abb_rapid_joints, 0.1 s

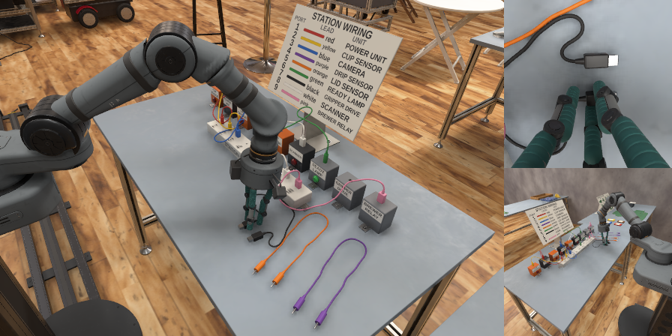R joints 24 4 53 85 -19 57 -166, 544 -269 16, -13 1 -99, -81 -58 10, 22. Torso joints 755. Base. Camera 180 -791 694, 45 65 -62, 82 -57 0
MoveAbsJ [24.5,4.0,52.6,85.4,-19.5,57.0,-166.3], vmax, fine, tool0;
g_MoveTo 22.3;
Set_torso [754.6];
Set_base [0.0,0.0,0.0];

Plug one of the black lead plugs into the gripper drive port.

MoveAbsJ [24.5,4.0,52.8,85.3,-19.5,57.0,-166.3], vmax, fine, tool0;
g_MoveTo 0.0;
Set_base [0.0,-0.2,0.0];
